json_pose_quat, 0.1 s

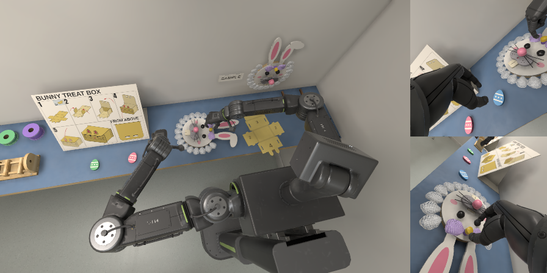R 469 109 66, 0 0 -100, 32 95 0, 13, tips 13 21 105, 13 57 105, 5 36 61, -9 35 53, -18 32 48. L 389 345 151, 0 0 -100, -100 0 0, 13, tips 13 -21 104, 13 -57 105, 6 -37 62, -9 -33 55, -18 -33 50. Base. Camera 20 296 1019, 39 -14 -91, -20 -98 7
{"right": {"position": [0.469, 0.109, 0.066], "rotation": [0.001, 0.164, 0.986, 0.001], "gripper": 0.013, "thumb": [0.013, 0.021, 0.105], "index": [0.013, 0.057, 0.105], "middle": [0.005, 0.036, 0.061], "ring": [-0.009, 0.035, 0.053], "little": [-0.018, 0.032, 0.048]}, "left": {"position": [0.389, 0.345, 0.151], "rotation": [0.002, 0.708, -0.706, -0.001], "gripper": 0.013, "thumb": [0.013, -0.021, 0.104], "index": [0.013, -0.057, 0.105], "middle": [0.006, -0.037, 0.062], "ring": [-0.009, -0.033, 0.055], "little": [-0.018, -0.033, 0.050]}, "base": [0.000, 0.000, 0.000]}

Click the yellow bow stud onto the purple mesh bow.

{"right": {"position": [0.469, 0.108, 0.077], "rotation": [0.001, 0.164, 0.986, 0.000], "middle": [0.005, 0.036, 0.063], "ring": [-0.009, 0.035, 0.055], "little": [-0.018, 0.032, 0.049]}, "left": {"index": [0.013, -0.058, 0.105], "middle": [0.006, -0.036, 0.061], "ring": [-0.009, -0.034, 0.055]}}
